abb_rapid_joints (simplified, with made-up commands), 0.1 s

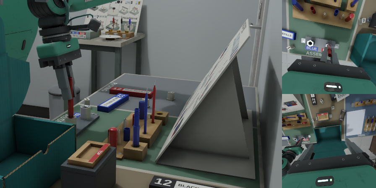R joints 150 70 -123 112 -63 106 -140, 442 -409 1140, 0 0 -100, 0 -100 0, 110. L joints 100 -4 -96 109 86 -85 111, 391 -151 915, 21 -1 -98, -4 -100 0, 11. Torso joints 551. Camera 737 -879 1156, -22 93 -28, 97 25 4
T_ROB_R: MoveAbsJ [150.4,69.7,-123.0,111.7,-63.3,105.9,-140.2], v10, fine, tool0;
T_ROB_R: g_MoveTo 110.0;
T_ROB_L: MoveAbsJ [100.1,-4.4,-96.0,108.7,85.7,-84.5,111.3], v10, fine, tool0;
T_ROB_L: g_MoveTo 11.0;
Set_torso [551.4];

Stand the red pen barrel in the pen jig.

T_ROB_L: MoveAbsJ [99.8,-4.4,-96.4,108.7,85.3,-84.3,111.4], v20, fine, tool0;
T_ROB_L: g_MoveTo 0.5;
